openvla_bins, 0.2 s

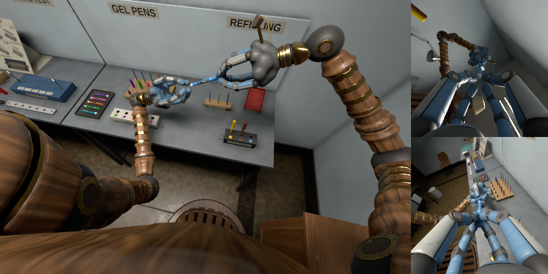R 59 -210 567, -84 8 53, 54 11 84, 8, tips 0 -13 178, 14 0 179, 0 14 179, -14 0 179. L -85 -196 656, 85 -8 -53, 22 -85 48, 22, tips 0 21 179, 20 0 179, 0 -21 179, -20 0 179. Camera 771, 0 -48 -87

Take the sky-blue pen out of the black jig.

119 128 134 128 128 128 0 128 132 126 121 129 123 128 121 123 135 127 123 128 128 128 128 128 128 29 128 128 128 128 128 128 128 128 128 128 128 128
